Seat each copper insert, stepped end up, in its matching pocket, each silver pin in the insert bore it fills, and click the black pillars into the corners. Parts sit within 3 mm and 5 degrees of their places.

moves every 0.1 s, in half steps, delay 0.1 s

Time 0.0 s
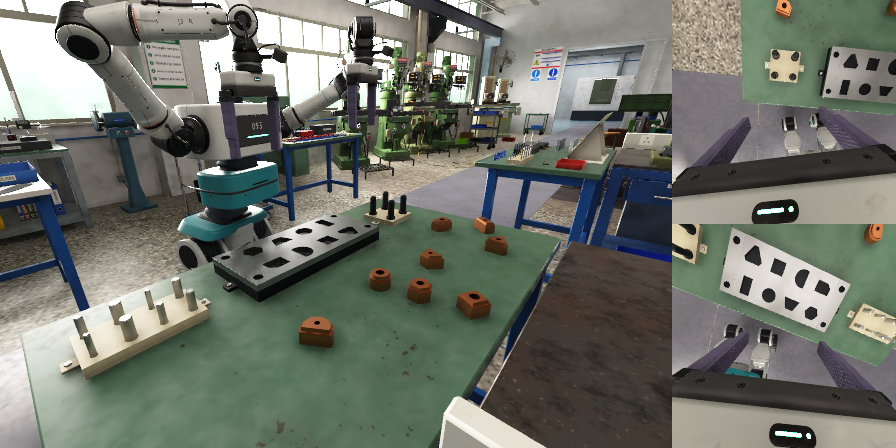C521 R453529442500600500451500413128e380467426 L522520512500600500451500413128e512486578

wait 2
R500502500e500494498 L500502500e504496504
Re501486494 Le505490506
Re501480492 Le507486509
Re501476492 Le509486509
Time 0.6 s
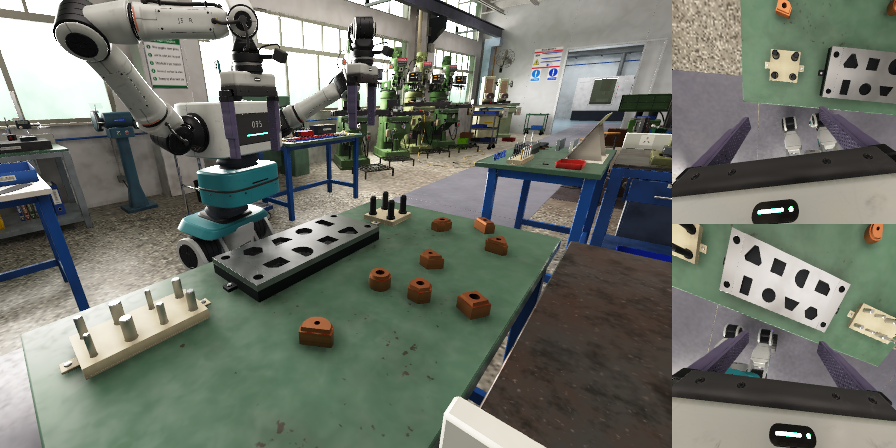C521 R453529442500600500451500413128e380464425 L522520512500600500451500413128e513484579

Re501474492 Le509484511
Re503472492 Le509482511
Re503472492 Le507482509
R500500500e503476492 L500500500e507482509
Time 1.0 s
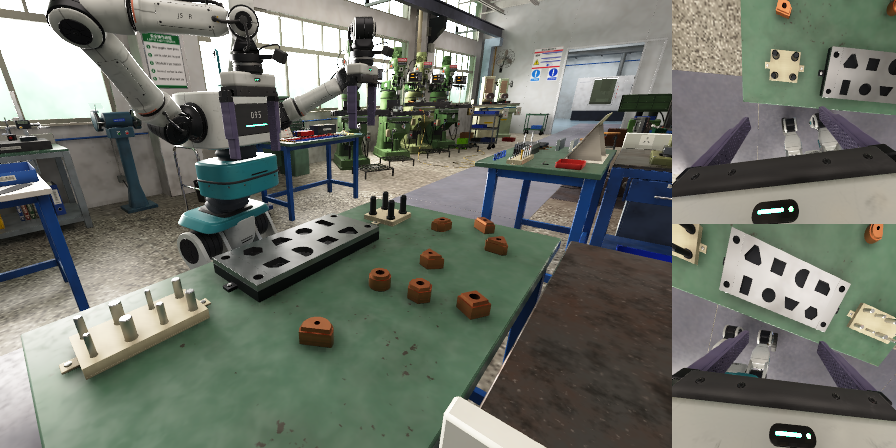C521 R453529442500600500451500413128e380458424 L522520512500600500451500413128e515480581

Re503480494 Le505486506
R500498500e500486496 Le504490504
Re500492498 L500498500
L500498500
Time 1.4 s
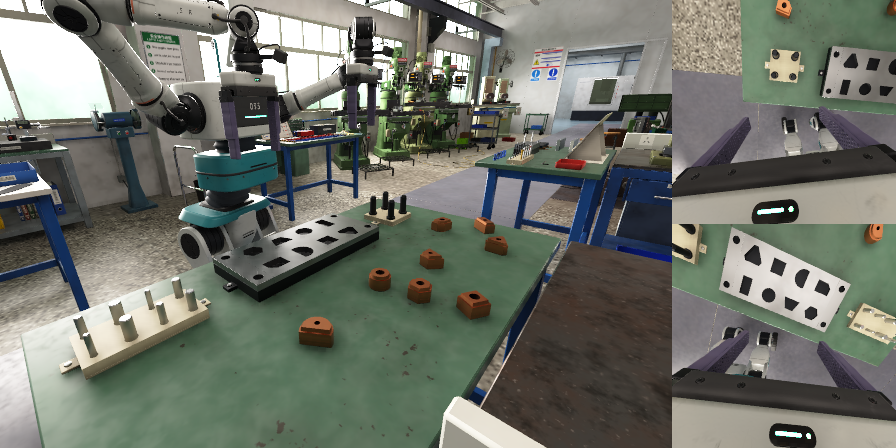C521 R453529442500600500451500413128e381455423 L522520512500600500451500413128e516477582

hold
hold
hold
B500500496
B502500485
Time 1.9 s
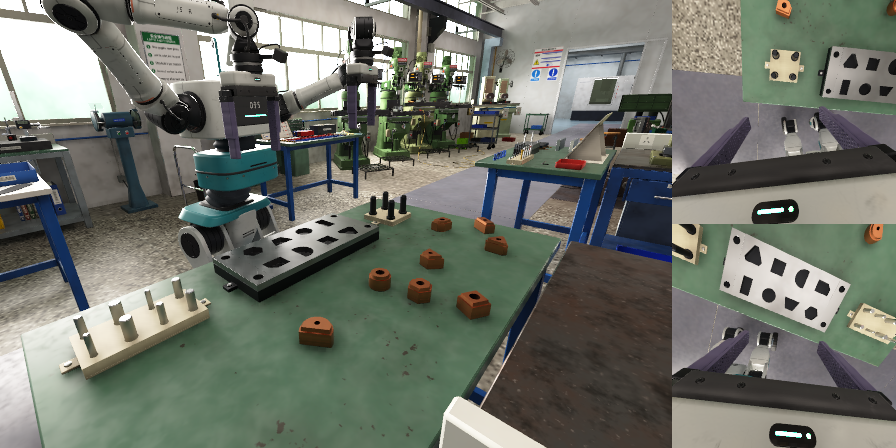C521 R453529442500600500451500413128e380455423 L522520511500600500451500413128e516477582

B503500470
R498502498 B505500455
L498500498 B506500444
R498500498 B506499436
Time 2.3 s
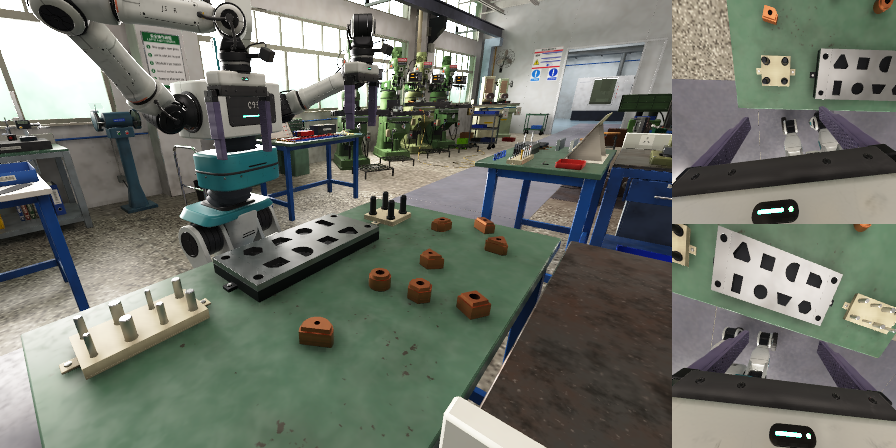C521 R441529435500600500440500420128e367455426 L519520495500600500440500420128e522477566

L500500498 B507499433
B507500433
B506500438
B505500446
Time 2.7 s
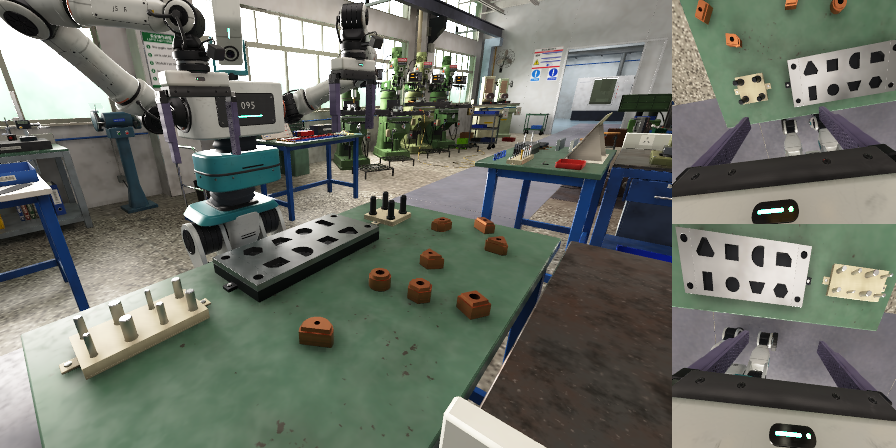C521 R424529428500600500426500432128e346455434 L511520473500600500426500432128e527477539

B504500457
B503500471
L502500502 B502500487
R504498502 B507500499
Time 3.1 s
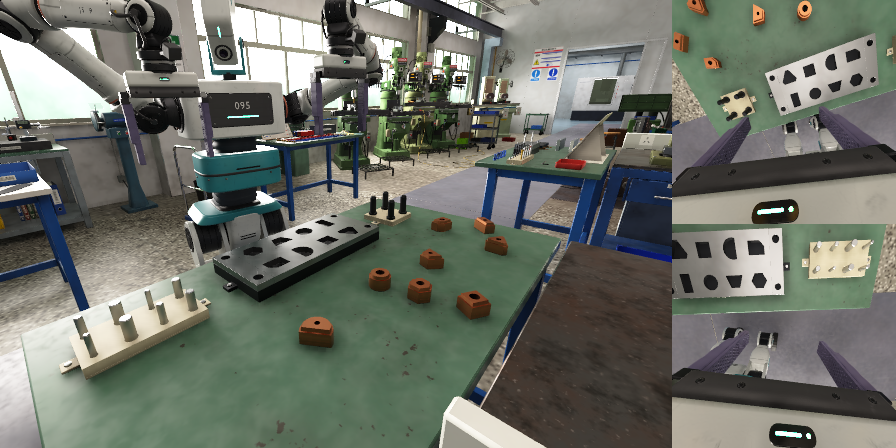C521 R412529426500600500419500441128e338455439 L504520460500600500419500441128e528477527

L502500502 B519500503
B533500502
R503504494 B546500502
B554500502
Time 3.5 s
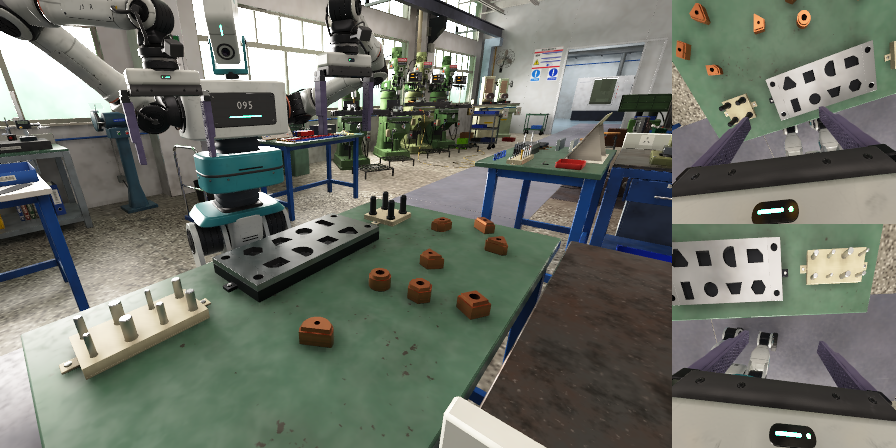C521 R419529418500600500419500441128e347455428 L510519453500600500419500441128e536477517

B557500503
B554500503
B548500502
B537500501
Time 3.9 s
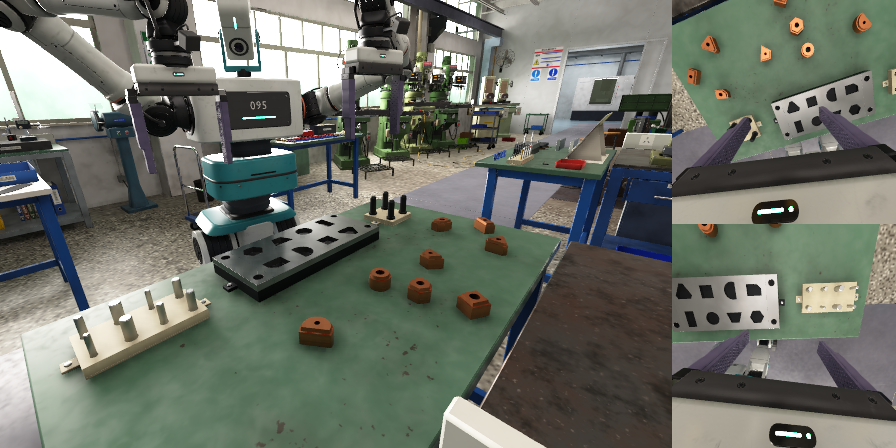C521 R436529395500600500420500440128e362455408 L527520431500600500420500440128e550477499

B524500501
hold
hold
hold
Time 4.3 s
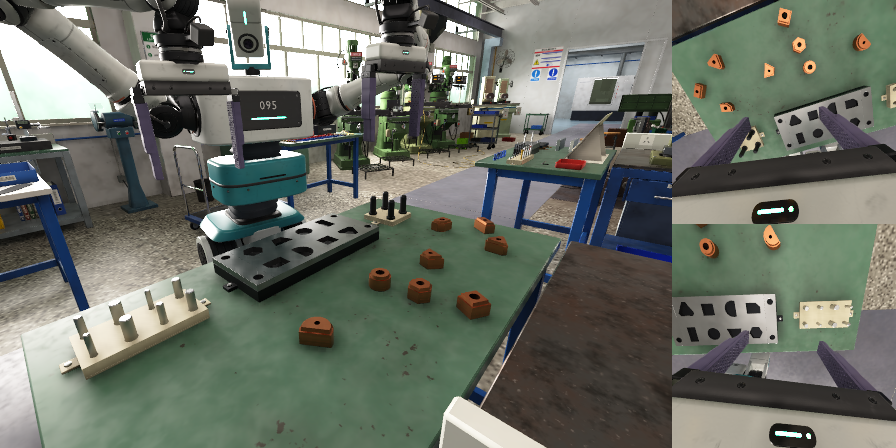C521 R440529390500600500420500440128e366455402 L531520426500600500420500440128e554477494

hold
hold
hold
hold
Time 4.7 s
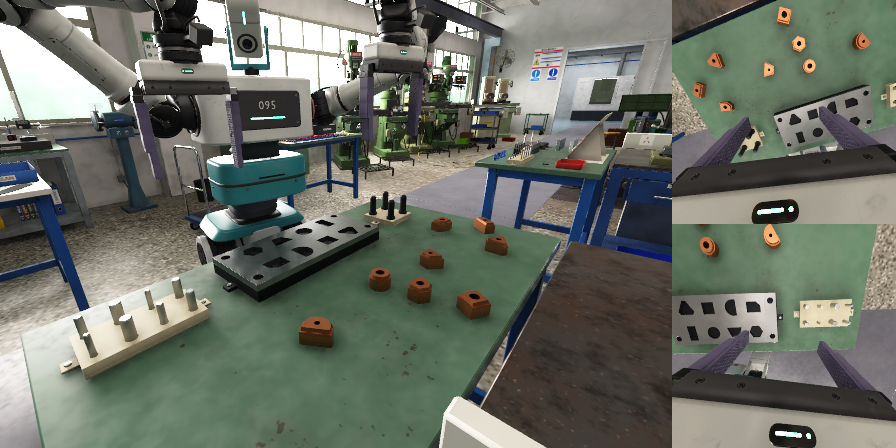C521 R440529391500600500420500440128e366455403 L531520427500600500420500440128e554477494

hold
Re505480516
Re511462535
Re516456544
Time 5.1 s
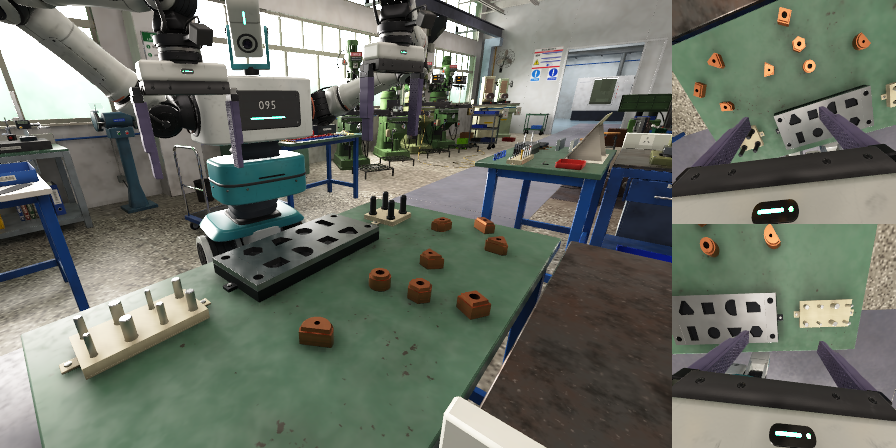C521 R440529391500600500420500440128e367450406 L531520427500600500420500440128e554477494

Re520456546
Re522460544
Re515474531
hold
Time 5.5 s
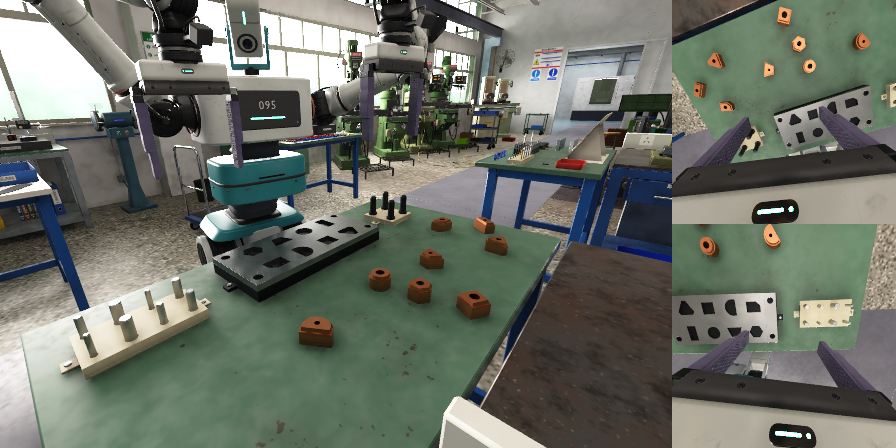C521 R440529391500600500420500440128e371442415 L531520427500600500420500440128e554477494

hold
R490510497500500500460e487512489
R474526494500500500460e466530471
R445558487500500500460e430570448
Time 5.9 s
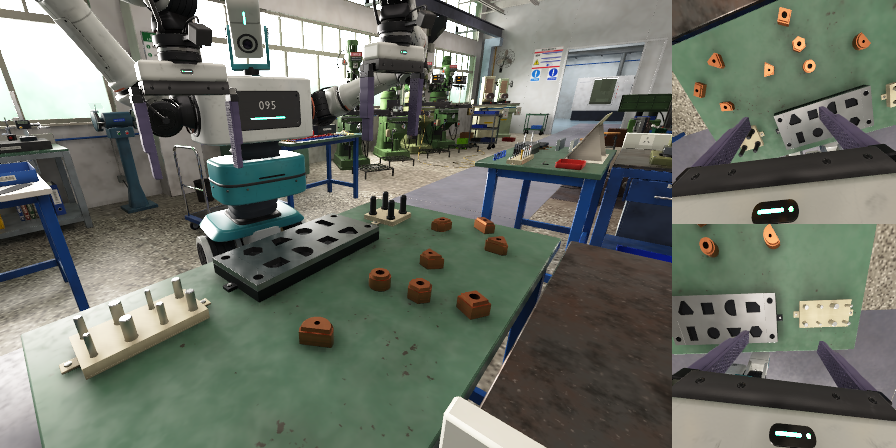C521 R438531390500600500420500440128e368445412 L531520427500600500420500440128e554477494

R416588479e406596450
R396606475
R392606475500500502460
R398578477498500502469e416576521
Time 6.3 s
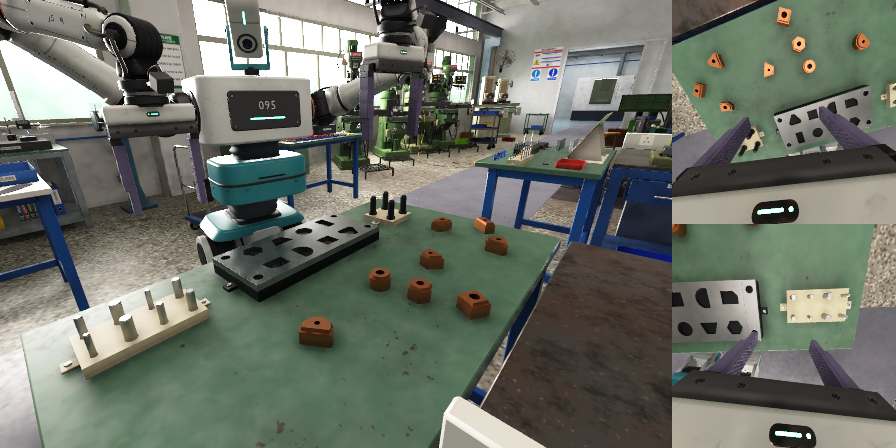C521 R419551386501600501420501440077e345468406 L531520427500600500420500440128e554477494

R407546480e428554540
R433524486e453534534
R460514493e476520518
R482510494
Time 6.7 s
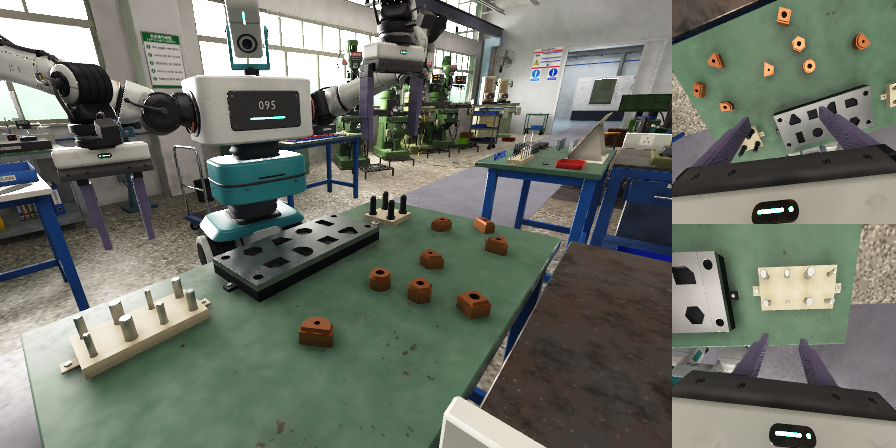C521 R402561383501600500420501440057e334478413 L531520427500600500420500440128e554477494

R494510497
R498508500
R498504500
hold
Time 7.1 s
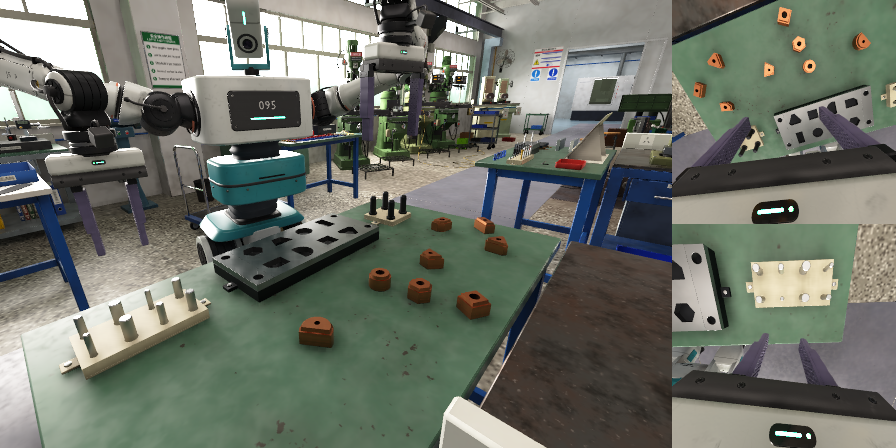C521 R401563382500600500420500440057e334478413 L531520427500600500420500440128e554477494

hold
hold
Re493530493
Re485560489
Re487568487
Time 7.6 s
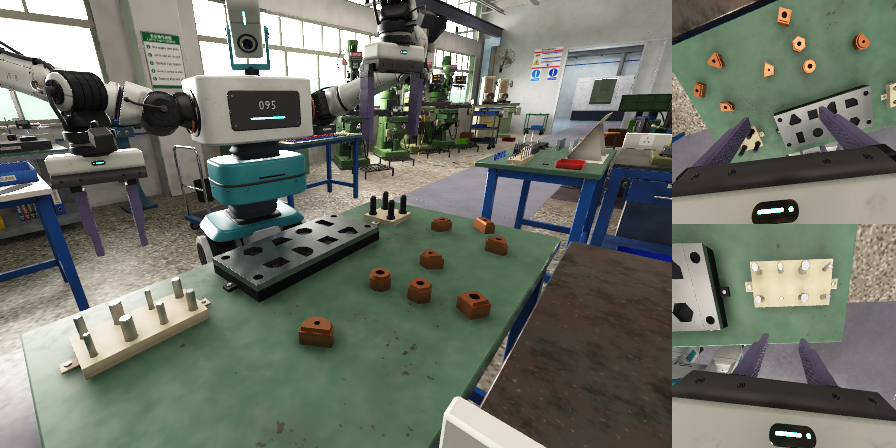C521 R401563382500600500420500440057e332484411 L531520427500600500420500440128e554477494

Re491560489
Re495548492
Re497538494
Re499532494
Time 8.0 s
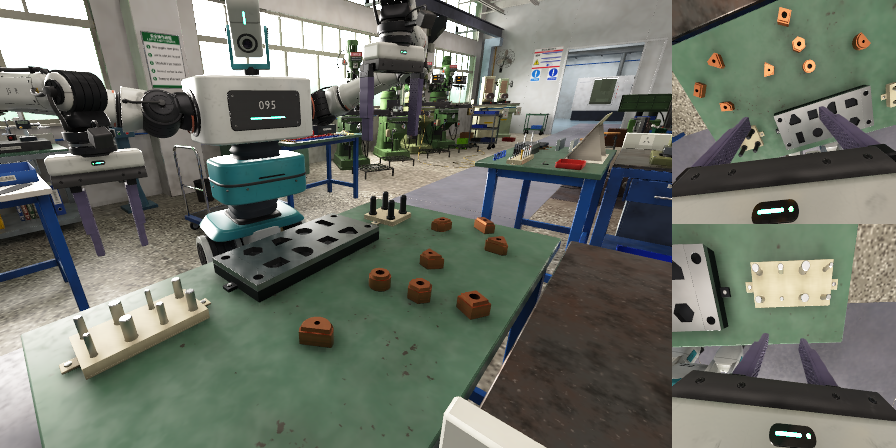C521 R400563382500600500420500440057e330495410 L531520427500600500420500440128e554477494

hold
Re503520494
hold
Re500516496
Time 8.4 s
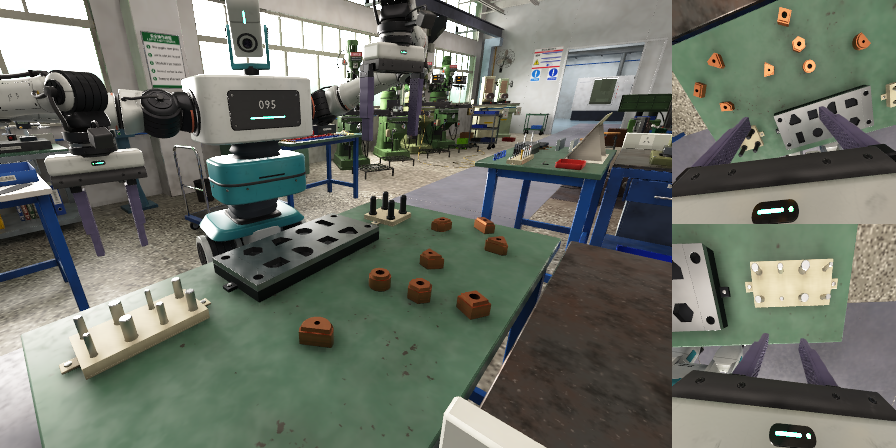C521 R401563382500600500420500440057e330499409 L531520427500600500420500440128e554477494

hold
Re500514496
hold
hold
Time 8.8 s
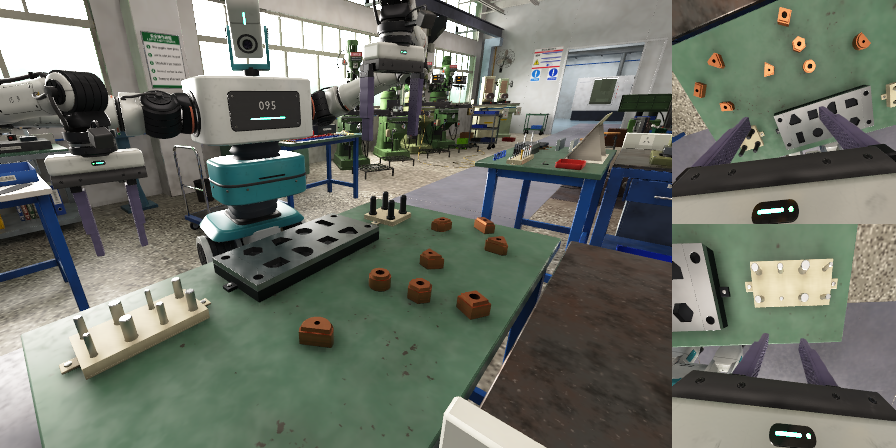C521 R401563382500600500420500440057e330502409 L531520427500600500420500440128e554478494

R500500500e502510496 Le502500500
Re500512496
hold
hold
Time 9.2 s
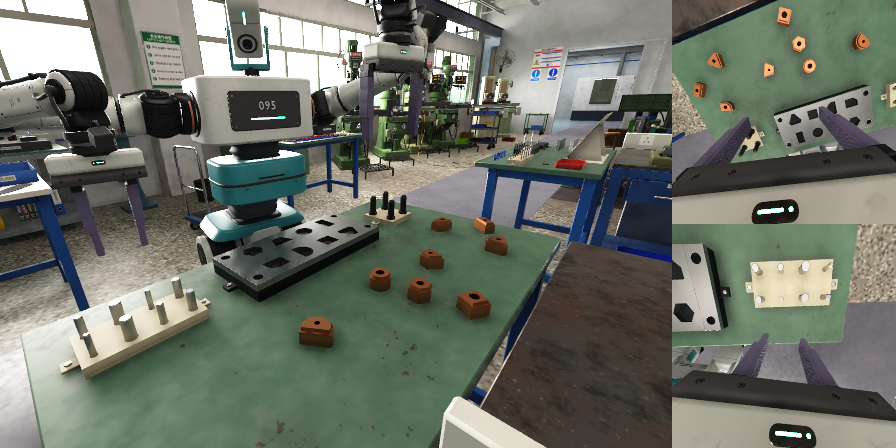C521 R401563382500600500420500440057e331504408 L531520427500600500420500440128e554478494

Re502506496
hold
Re502510498 Le502500500
hold
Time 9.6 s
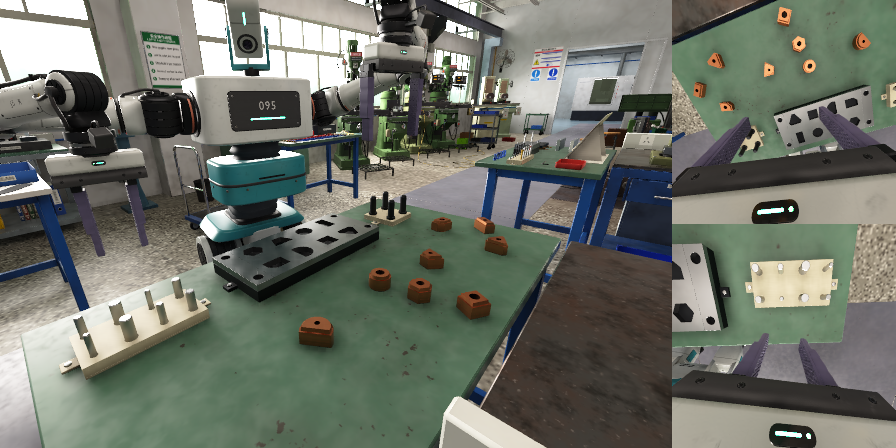C521 R400563382500600500420500440057e331505408 L531520427500600500420500440128e554478494

hold
hold
R512502497502496500500 L510506501500496500460e501494508
R531504491500492500500 L528514500498488498460e504492518
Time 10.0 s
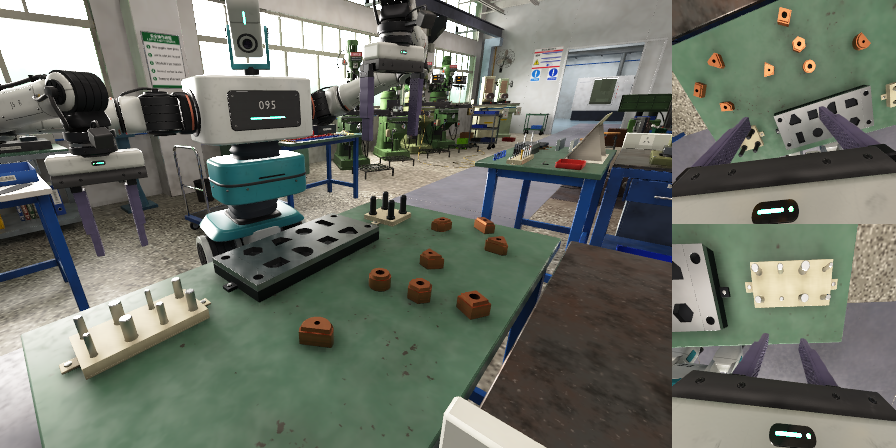C521 R401563382500600500420500440057e332505407 L531520427500600500420500440128e554477495

R566510480500486500500 L562538501496472498460e516504529
R599516470500478500500 L594566502496458496500e525524536
R624524465500472500500 L616600502495448494460e531544537
R632532459500470500500 L624626503495444494478e529554533
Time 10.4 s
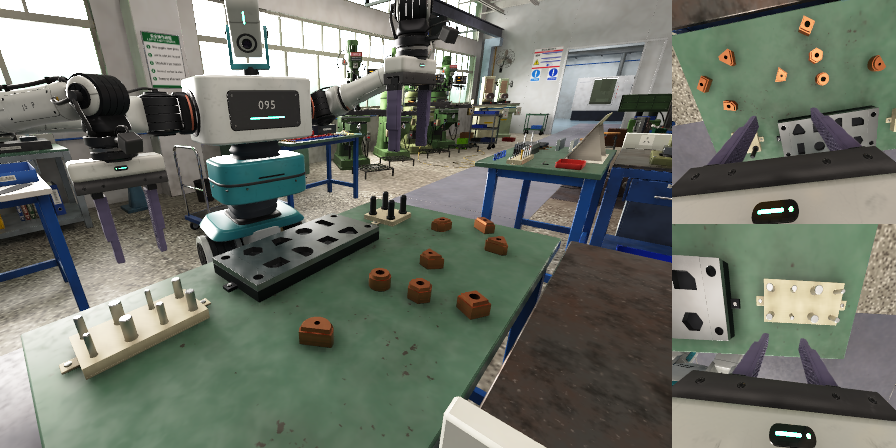C521 R422566376500600501431500427057e349504391 L551534427504600498442500418069e559482502

R634538459500468498500 L626638505495444492500e524560524
R636538460498468498500 L626636505497442490500e517566512
R636532460498468498500 L626618507497442490500e510562497
R636526458498468498500 L626596507497444490500
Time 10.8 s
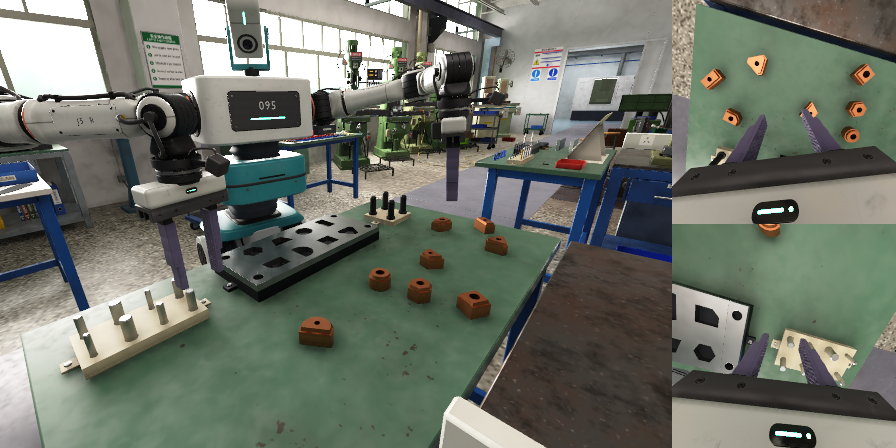C521 R451574366499600501451501413057e378507378 L579563428511599499483500401066e563496504

R634518457498468498500 L620564506499446490500
R634512457498470498500 L606536505499452490500
R626506461498472496500 L572524502499468492500
R613502466496474496500 L538522501501482494500
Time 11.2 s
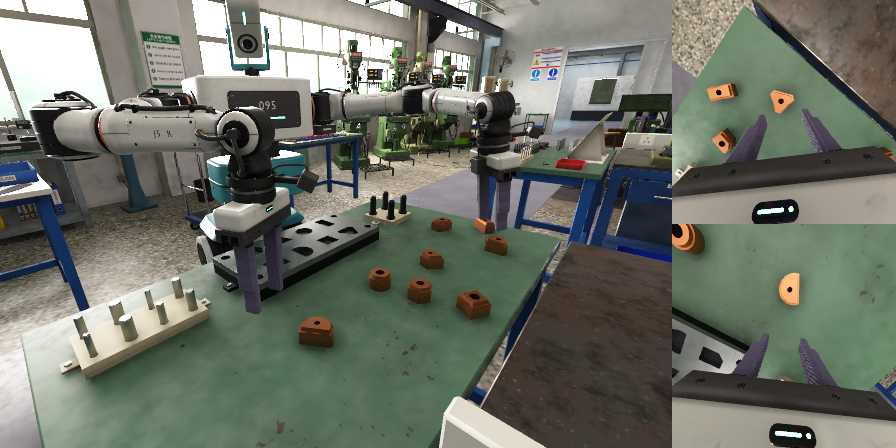C521 R480578357499600502472502404057e409509379 L601574429516599503518500402066e561502496

R578504475496480498500 L514522499
R542508484496490498500 L504524496
R515510491498496498500 L500518498
R504510496 L498510498
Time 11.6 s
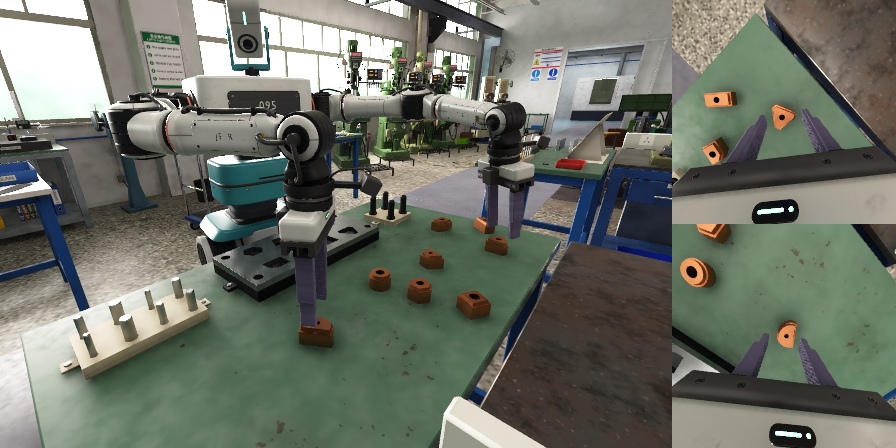C521 R492579354499600501482501402057e423510383 L603579429517598504521500402066e560505494

R500508498
R500504498 L500500500
hold
hold
